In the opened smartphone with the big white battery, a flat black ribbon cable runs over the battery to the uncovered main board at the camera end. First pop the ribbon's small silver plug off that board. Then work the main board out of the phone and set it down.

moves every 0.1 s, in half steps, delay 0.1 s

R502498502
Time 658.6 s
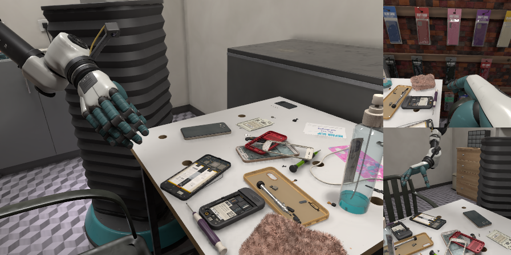C524 R474549369563578494517479404096t515488623i521606624m504606625r487607622l472604602e375476412

Rm500498500
Ri498500500m500481499r500489501l500498501
Ri496500500m500456485r500458494l502476507
Ri495500500m502445462r502437467l506446496
Rm502460457r503451448l507440468
Ri498500500m502484470l505463455
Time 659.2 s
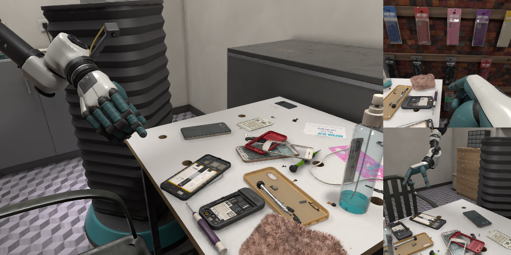C524 R474550369563577494517479404073t515488623i516604624m505547590r489543590l477549597e375476412

Rm501496488l501490466
Rm500499494l500500486
Rt500501500i500499500m500500495r500500495l500501494
R511498506500510500500t500512501i500489501
R525502513502524500500t500515501i500487501
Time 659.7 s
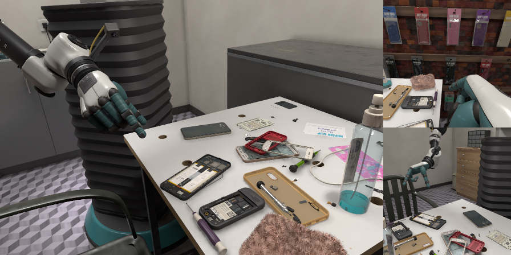C524 R474550369563577493515479403066t515492624i515601625m506544574r490540567l479539560e375478414

R535508522506534501500t500513499i500485495
R537510523508536500500t500510493i500491494
R537510523506536501500i500494492
R537512521506536501500t500503494
R537512521506536501500t500502499i500499500
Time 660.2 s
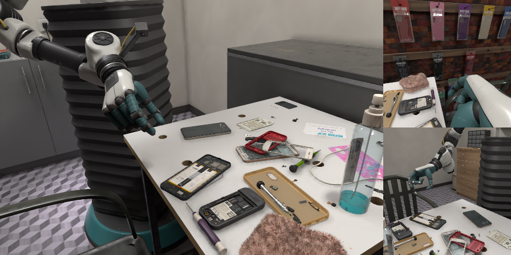C524 R482552374559578479485484402040t515509617i516584617m506544574r490540566l479539560e384504436

R537510521506536501500t499501498i499500499
R537508521506538501500
R537510521506538501500t500500498i500500499
R537510521506538501500
R537510521508536500500
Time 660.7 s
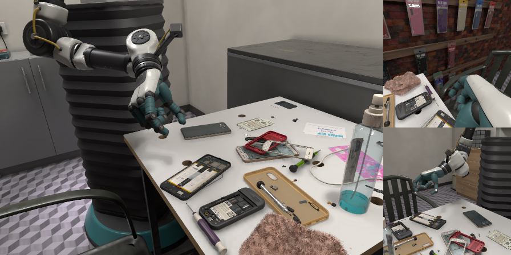C524 R491556378550580466455490411039t515510615i515584616m506544574r490540566l479539560e406518451

R536508519508536500500
R536508519506536501500
R528506517504528501500
R514502509502514500500
hold
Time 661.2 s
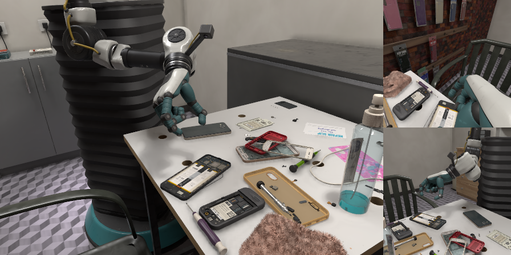C524 R498558382540582459434494425039t515510615i515584616m506544574r490540566l479539560e424521458

hold
hold
hold
hold
R503494504
hold
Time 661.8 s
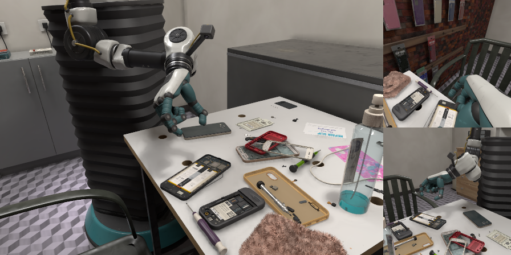C524 R497558382540582459434494425039t515510615i515584616m506544574r490540566l479539560e424521458

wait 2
R500498502
R500508502e500512498
R500526502e500530498
R498546502e500546498
R500552502e500550498
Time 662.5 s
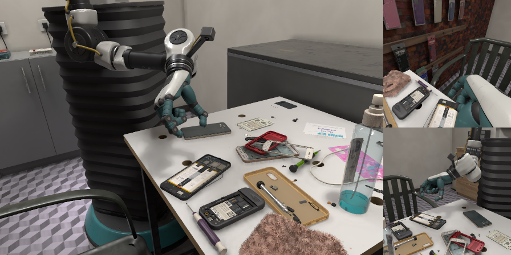C524 R497562382540582459434494425039t515510615i515584616m506544574r490540566l479539560e424525458

R500550502e500548498
R502542502e502546498
R500528502e499546496
Re499530496
R500496502
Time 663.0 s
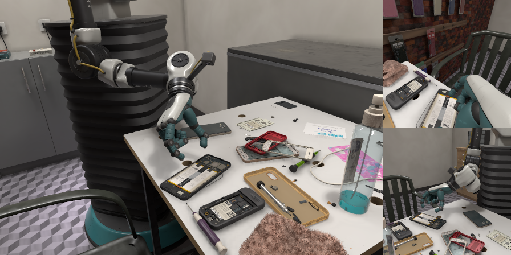C524 R497573382540582459434494425039t515510615i515584616m506544574r490540566l479539560e424537458

hold
hold
hold
R500500500500500502500
R504502499508502511500
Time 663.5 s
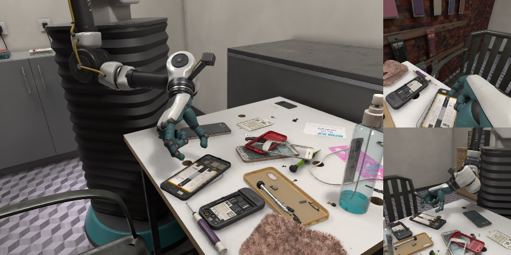C524 R497572382540582459434494425039t515510615i515584616m506544574r490540566l479539560e424536458

R507506496518502521500
R511508496523504526500
R509510496523504526500
R509510496523504526500
R509510496523502526500
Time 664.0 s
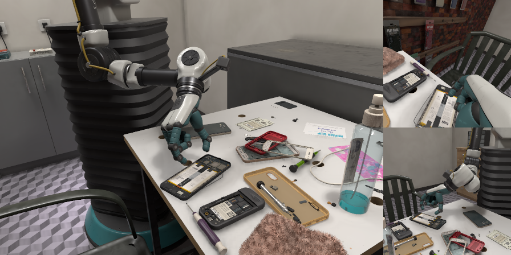C524 R499575382524593472434494425039t515510615i515584616m506544574r490540566l479539560e435534453

R509508496523502526500
R509510496524504528500
R509510494524504528500
R509510496521504524500
R506514499515502515500
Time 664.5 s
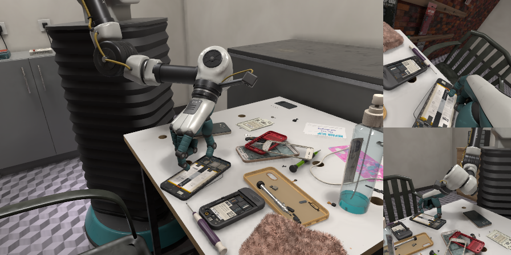C524 R500579381500600491433494426039t515510615i515584616m506544574r490540566l479539560e450529446

R500518502
R498516500
R498510502
R498506502
R498506502
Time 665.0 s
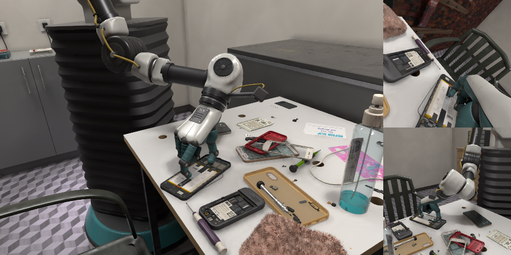C524 R501583381496600496433494426039t515510615i515584616m506544574r490540566l479539560e453528446

R498508502
R498510502
hold
Rt501498501
hold
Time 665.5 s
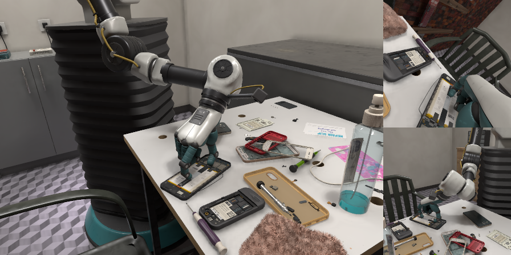C524 R501583380496600496433495426038t514511614i515584616m506544574r490540566l479539560e453528445

Rt501498502
hold
Rt501500499i500497496
R498514502498500502500t501502500i500497500
R498518502t502510499i501490499m500500498r500501498l500500498
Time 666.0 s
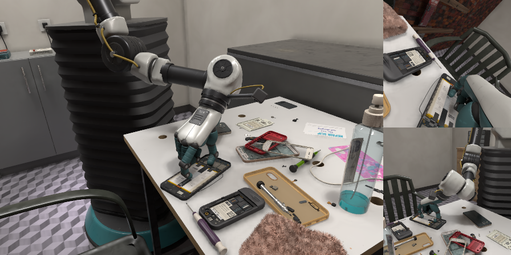C524 R501584380497600496433495426036t514511613i515581614m506544574r490540566l479539560e453528445

R497516505t502512498i501489498m500500497r500500497l501500497
Rt502507499i501494499m500500497r500500497
Rt502506499m500500497r500500497l501500497
Rt502506499i500501500m500500497
Rt501499499i499507499m500500504r500500502l500500502
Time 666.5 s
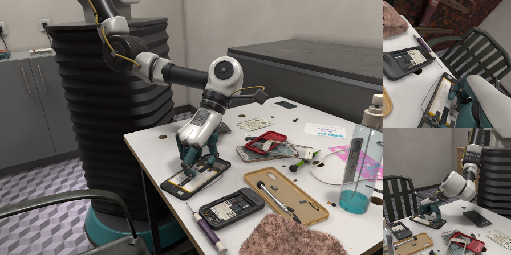C524 R501584381497600496433494426031t514513611i516574612m506544569r490540562l479539556e453528446

Rt502499499i499509499r500500502
Ri499510500m500500504r500500502
Ri499507500r500500502l500500502
Rt502500501
R494510501t501503500i500498500
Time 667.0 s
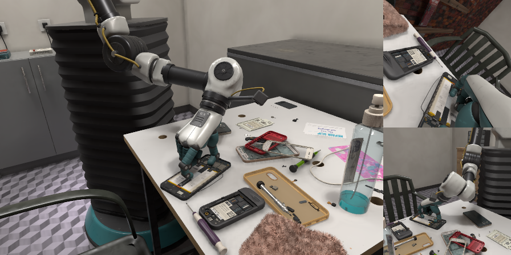C524 R501585381496600496433495426036t514512610i515583611m506544574r490540566l479539559e453528446

R496514501t501506499i501492499m500500498r500500499l500500499
R494516501t502511499i502487498m500500497r500500497l500500497
R494516499t502513498i502487497m500500497l501500497
Rt502501499i500502499m500500502r500500502l500500501
Ri499508500r500500502l500500502
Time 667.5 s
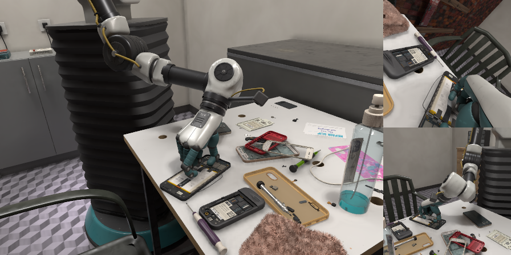C524 R501586381497600496433495426026t514516607i517571608m506544572r491540564l479539557e453527446

Rt503498501i499510501
Ri499507501r500500501l500500501
hold
Rt503499501
R494510501t503496505i499506507
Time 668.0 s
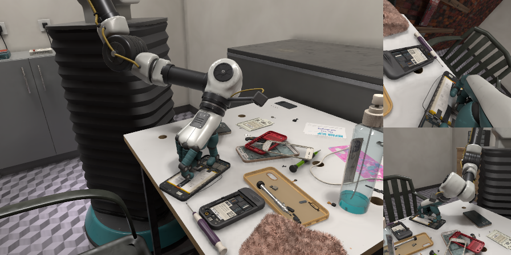C524 R501585381497600496433495426032t514515607i516581608m506544574r491540566l478539560e453528446

R494500501t503493508i499508509
R496490503500500502500t504492509i499510510
R497484505t502492506i499511507
R501482506i500508503
R506482499t500494501i500502500
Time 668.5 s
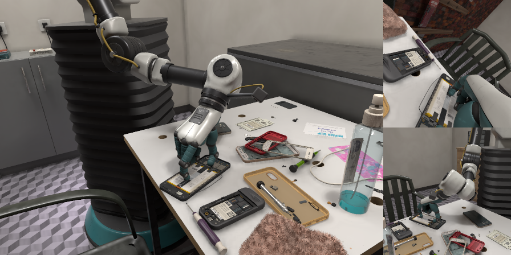C524 R500582380496600496433494426044t517508617i515591619m506544574r491540566l478539560e452528446

R510482490t499498500i500495498
R511488484t498502498i500494497
R511496484t498503498i500495498
R506500491
hold
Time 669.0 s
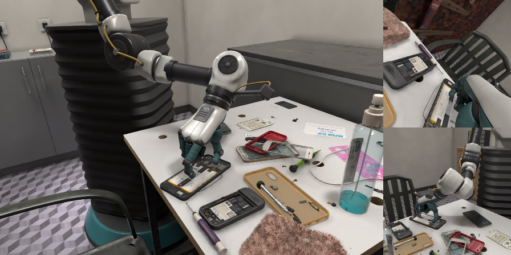C524 R503581377496600496433494426040t515509615i515584616m506544574r491540566l478539560e456526443

Rt500501500
hold
hold
hold
hold
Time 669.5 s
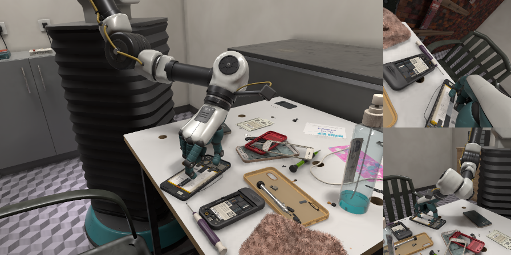C524 R503581377496600496433494426039t515510615i515584616m506544574r491540566l478539560e456526443

hold
hold
hold
R498502502
R498506502
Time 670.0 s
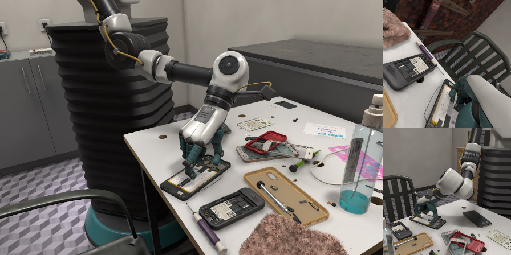C524 R503581377496600496433494426039t515510615i515584616m506544574r491540566l478539560e456526443

R499506504
R501504504
R500506502
R498508502
R498508502
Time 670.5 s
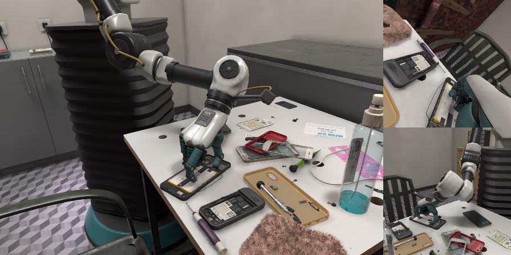C524 R504583377496600496433494426039t515510615i515584616m506544574r491540566l478539560e456525444

R496510503
R496510503t500498501
Rt501498501
Ri501500500
Rt501497501
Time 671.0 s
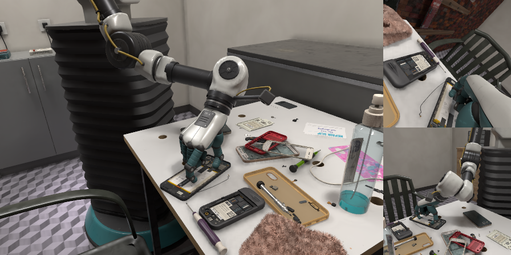C524 R503583377496600496433494426038t514511615i515584616m506544574r491540566l478539560e456525443

hold
Rt501500499i500498496
R499514504t501506496i500495497
R499518504t502518497i502483497m500500498r500501498l500500498
R496518503t502514499i502487499m500500497r500500497l501500497
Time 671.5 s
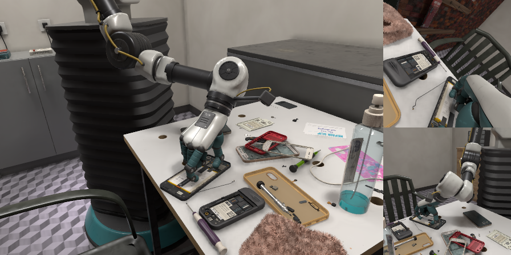C524 R504584378497600496433495426033t514513612i515578612m506544574r491540566l478539559e457525444

R494520499t502514497i502489497m500500497
R489522498t503513498i501495498m500500497r500500497l501501498
Rt504520490i502490491m500500497l500501498
Rm500500497r499500497l500500498
R492512500t502506498i499503499m500500497r499500497l500500498
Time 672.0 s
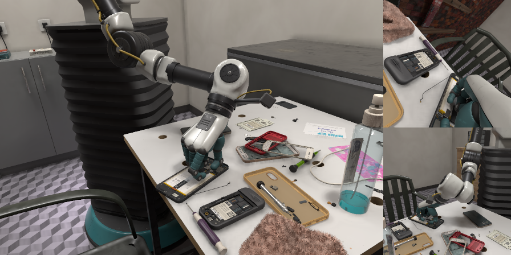C524 R504587377497600497433495426006t516531603i519561603m506544569r490540561l479540555e457525444

Rt500494504i498508504m500500497l500501498
Rt502500502i499503503m500500497r500501497l500501498
R497504505t501498502i499503503r500501498
Rt500495503i498508503r500501499
Rt499490506i498512506m500500503r500500502l501500502
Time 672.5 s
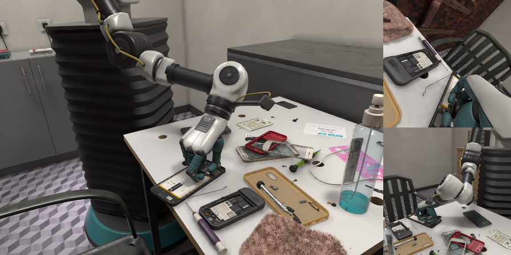C524 R503586377496600496433494426009t516531605i518565606m506544565r490541558l478541553e457525444

R497504505t499484508i498514508m500500506r500499504l500499503
R497502505t498482509i498514508m500500506r500499508l501498504
R497504507t497482507i498516508m500500506l501498503
R500502508t497482506i498516507m500500504r500501503l501499503
R500498510t497481504i498515505r500500501l500500502
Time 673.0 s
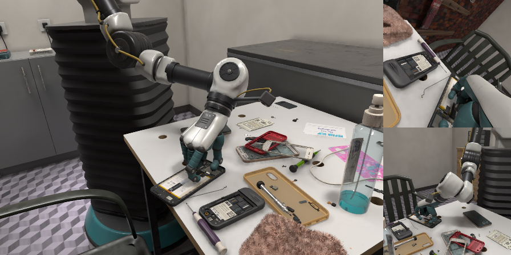C524 R504584377496600495433494426030t513517613i516580615m506544573r490540566l479538558e457525444

R500492512t499483503i499512503
R502482512t499485502
R506468511t502495501i500500499l500501501
R508458509t502505499i500494498
R506456509t502509499i500493499
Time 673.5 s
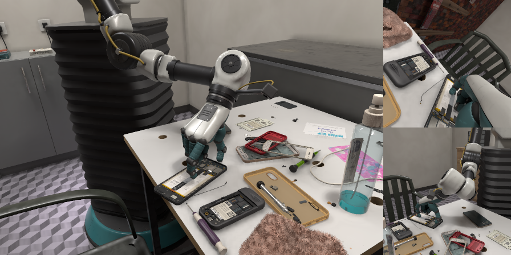C524 R505579379496600496433494426049t514502616i515589617m506544574r490540566l479539559e457526445

R504460509t501507499i500495499
R501476506
hold
Rt500501500
R500496502
hold
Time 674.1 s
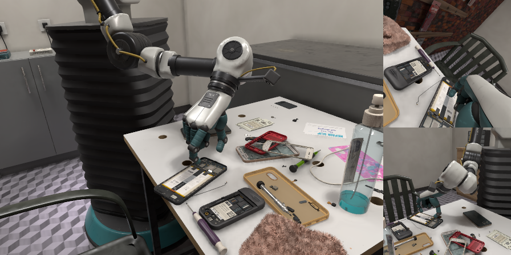C524 R506574380496600496433494426039t515510616i515584616m506544574r490540566l479539560e457526445

hold
Ri500501501
Rt501496503i500505504
Rt502489507i500512508
Rt501483507i501517506
Rt498484504i501514503
Rt502491501i501508500
Rt499495500
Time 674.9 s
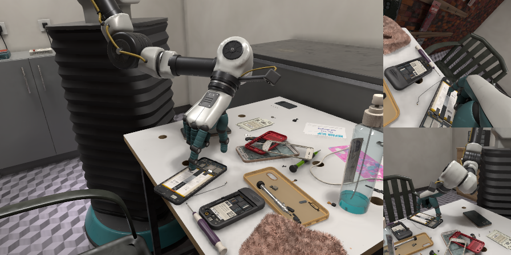C524 R506574380496600496433494426069t515491623i515605624m506544574r490540566l479539560e457526445

hold
hold
R499498504495500495500t500508501i500495501
R501498504490500490500t500517502i500488502
R501498506489500488500t500516501i500488501
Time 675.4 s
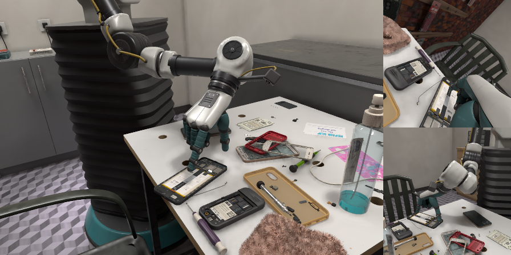C524 R506574380498600494433494426065t515493624i515602625m506544574r490540566l479539560e455527446

R503498506489502488500t500513500i500487500
R501500506489502488500t500512500i500488500
R501498506489502486500t500514500i500487500
R501498506489502486500t500513500i500487500
R501498506487502486500t500510500i500488500
